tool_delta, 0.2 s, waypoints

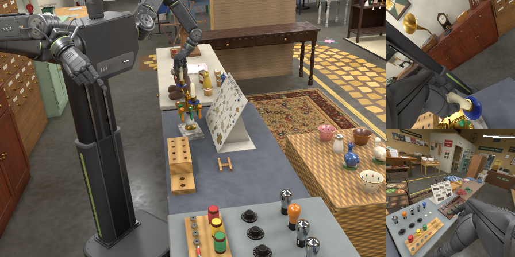R -276 338 954, 44 87 21, 43 0 -90, 53, tips 12 -5 104, 12 84 105, 5 37 62, -8 34 55, -18 33 50. L -110 638 1924, 1 100 2, 94 -2 35, 13, tips 13 -24 104, 20 -51 105, 5 -48 105, -9 -36 47, -18 -35 43. Base. Camera 961, -3 46 89, 100 7 0

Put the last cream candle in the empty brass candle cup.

R500500500500500500501t500500500i499499500m500500499l500501499 L500499507500500500487t502487496i498509497m500504499r500501501l500500500 B500500500
